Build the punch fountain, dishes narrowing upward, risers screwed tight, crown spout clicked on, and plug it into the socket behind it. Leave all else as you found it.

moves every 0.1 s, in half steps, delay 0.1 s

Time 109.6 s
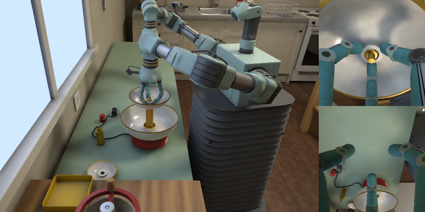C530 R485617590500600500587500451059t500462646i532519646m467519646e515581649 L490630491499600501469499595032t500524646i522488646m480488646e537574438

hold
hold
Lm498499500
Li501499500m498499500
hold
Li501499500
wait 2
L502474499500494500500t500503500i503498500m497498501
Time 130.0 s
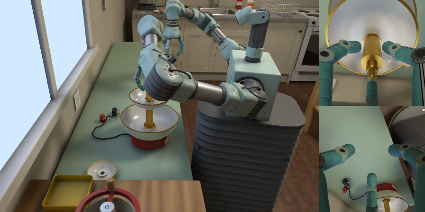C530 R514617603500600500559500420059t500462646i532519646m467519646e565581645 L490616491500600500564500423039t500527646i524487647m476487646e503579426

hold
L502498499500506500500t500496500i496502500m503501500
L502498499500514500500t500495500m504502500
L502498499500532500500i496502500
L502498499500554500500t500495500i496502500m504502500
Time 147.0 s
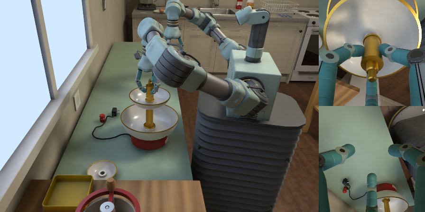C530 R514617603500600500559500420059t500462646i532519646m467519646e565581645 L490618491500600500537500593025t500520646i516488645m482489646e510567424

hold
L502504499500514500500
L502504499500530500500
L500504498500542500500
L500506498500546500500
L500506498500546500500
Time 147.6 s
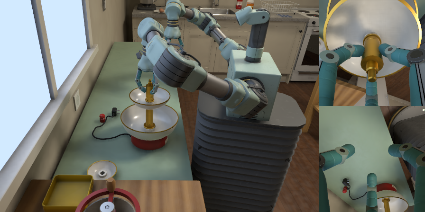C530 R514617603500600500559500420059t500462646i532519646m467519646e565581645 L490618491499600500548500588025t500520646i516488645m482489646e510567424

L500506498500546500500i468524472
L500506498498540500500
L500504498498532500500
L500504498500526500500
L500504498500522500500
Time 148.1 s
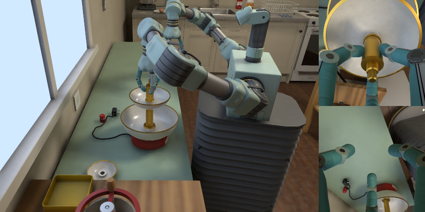C530 R514617603500600500559500420059t500462646i532519646m467519646e565581645 L490618491500600500572500570025t500521646i515488645m482490646e510566424

L500504498500522500500
L500504498500522500500i469525474m536519473
L500504498500522500500
L500504498500522500500
L500504498500522500500
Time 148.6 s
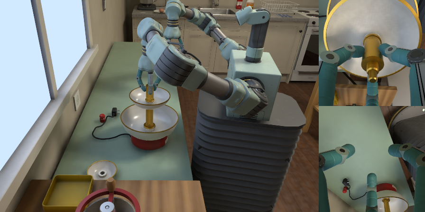C530 R514617603500600500559500420059t500462646i532519646m467519646e565581645 L490618491500600500582500557025t500521646i514487645m481490646e510566424

L500504498500522500500i470526474m537518473
L500504498500518500500
L500504498500514500500
L500504498500510500500
L500504498500510502500t500469482i471527474m538517473
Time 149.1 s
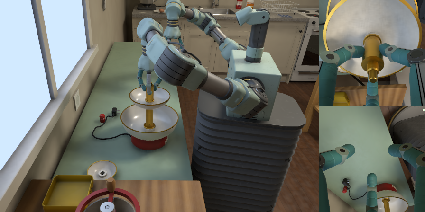C530 R514617603500600500559500420059t500462646i532519646m467519646e565581645 L490618491500600500588500547025t500521646i514487645m481491646e510566424

L500504498500508502500
L500504498500508502500
L500504498500508500500
L500504498500508500500
L500504498500508500500i472528474m538516472
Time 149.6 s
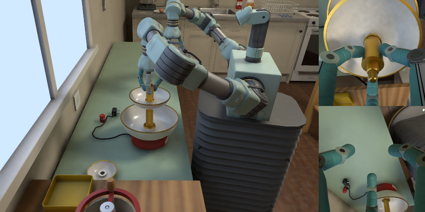C530 R514617603500600500559500420059t500462646i532519646m467519646e565581645 L490618491500600499591500542025t500521646i514487645m480491646e511566425

L500504498500510500500
L500504498502510500500
L500504498502510500500t500469481i473529474m539515472
hold
L500504498500508500500
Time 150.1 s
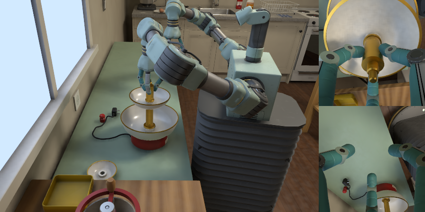C530 R514617603500600500559500420059t500462646i532519646m467519646e565581645 L490618491500600500593500537025t500521646i514487645m480492646e511566424

L500504498500508502500m540513472
L500504498500510502500
L500504498500510502500
L500504498500510500500t499469481i474531474
hold
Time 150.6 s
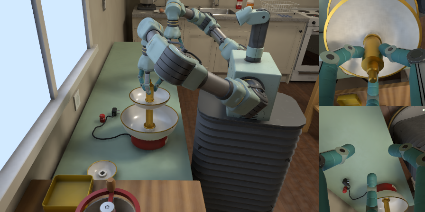C530 R514617603500600500559500420059t500462646i532519646m467519646e565581645 L490618491500600500594500533025t500521646i513487645m480492646e511566425

L500498498500498500500t499469481m541511471
hold
hold
Lt499469481i475532474m542511471
hold
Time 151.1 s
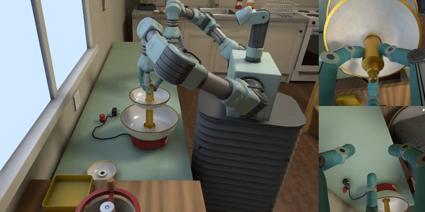C530 R514617603500600500559500420059t500462646i532519646m467519646e565581645 L490618491500600499594500534025t500521646i513487645m480492646e511566425

Lt499479489i481523484m531510482
Lt500495498i495506498m508502498
Lt500501500i501500500m499500500
Lt500502500i502499500m499499500
Lt500502500i503499500m498498500
L503500497t500503500i504498500m498497500
hold
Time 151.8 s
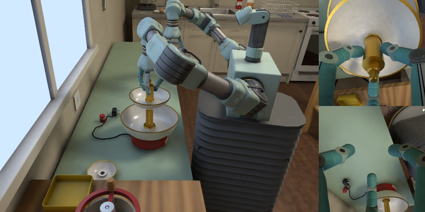C530 R514617603500600500559500420059t500462646i532519646m467519646e565581645 L490618492500600499594500533031t500524646i515486646m477491646e511566425

Li502499500
Lt500501500i504500500m500498500
Lt500501500i505501501m500498500
Lm500498500
Lt500501500i503501501m500498500
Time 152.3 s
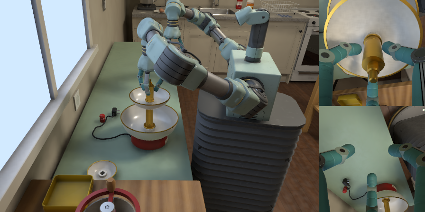C530 R514617603500600500559500420059t500462646i532519646m467519646e565581645 L490618491500600499594500533038t500527646i521485646m476488646e511566425

Li502501500
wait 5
L502500499
hold
hold
hold
L502468499t500502500i502499500m499499500
L502438499t500510500i509495500m491495500
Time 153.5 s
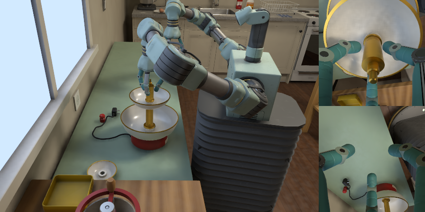C530 R514617603500600500559500420059t500462646i532519646m467519646e565581645 L490618491500600499594500533040t500528646i524486646m476486647e511565425

L502410499500494500500t500519500i516491500m484491500
L500406492500488500500t500525500i522488500m478487500
L491428469500478500500t500527500i524486500m476486500
L478458439500470500500t500525500i524486500m477486500
L462496404500460500500
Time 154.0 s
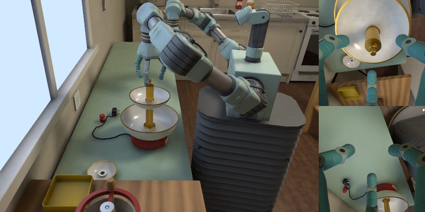C530 R514617603500600500559500420059t500462646i532519646m467519646e565581645 L489603489500600499592500540097t500557647i548472647m452472647e516558425

L448524378502450500500
L440544363502440500500
L434554360500432500500
L429564364500428500500
L425572374498426501500
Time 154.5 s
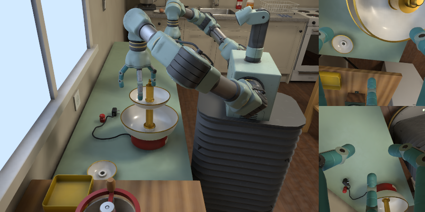C530 R514617603500600500559500420059t500462646i532519646m467519646e565581645 L478609465500600501570499571123t500570647i561465647m440465647e520566409

L422584385500426502500
L421596397498426501500
L422610410500426500500
L425622421500428500500
L432632435500430500500
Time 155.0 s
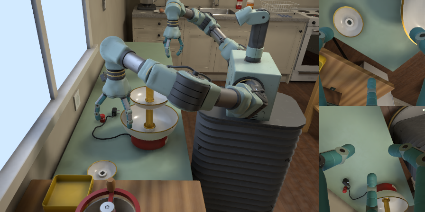C530 R514617603500600500559500419059t500462646i532519646m467519646e565581645 L461628443500600500525499597124t500570647i561465647m440465647e518579402

L440640445500432502500
L451644459500436502500
L461640467500442502500
L474620479500456502500
L487592486500468502500
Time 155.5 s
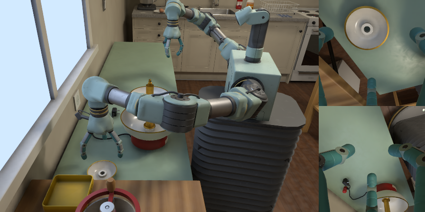C530 R514617603500600500559500420059t500462646i532519646m467519646e565581645 L450654434501600501484500599124t500570647i561465647m440465647e513593402

L495554495500482502500
L500526498
hold
hold
hold
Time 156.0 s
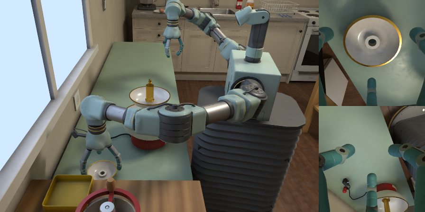C530 R514616603500600500559500420059t500462646i532519646m467519646e565581645 L448666432500600500470500595124t500570647i561465647m440465647e512600402

hold
hold
L502496500
L501496502
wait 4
L504524499
L504550499
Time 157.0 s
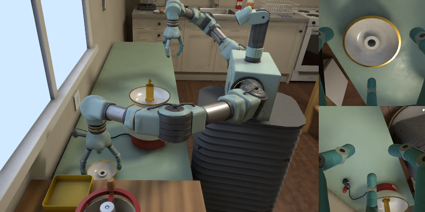C530 R514617603500600500559500420059t500462646i532519646m467519646e565581645 L448666433500600500470500595124t500570647i561465647m440465647e512600402

L506564500
L504558499500498500500
L504538501
hold
L502504500
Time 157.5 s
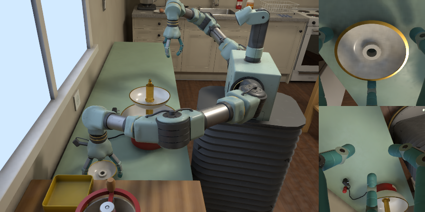C530 R514617603500600500559500420059t500462646i532519646m467519646e565581645 L449677433500600500469500595124t500570647i561465647m440465647e511605402

hold
hold
Lt500493500i496502500m503502500
hold
Li496502500m503502500
Li496502500m503502500
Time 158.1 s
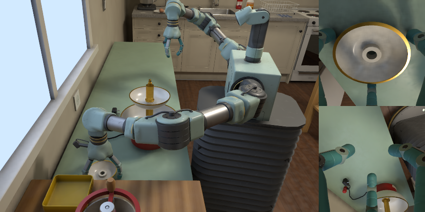C530 R514617603500600500559500420059t500462646i532519646m467519646e565581645 L449678433500600500469500595115t500563647i557467647m442467647e511605402

Li496502500m503502500
Li496502500m503502500
Lt500499500i496503500m504502500
Lt500498500i496503500m504502500
Lt500497500i496503500m504502500
Lt500497500i496502500m504502500
Lt500497500i496502500m504502500
Lt500497500i496502500m504502500
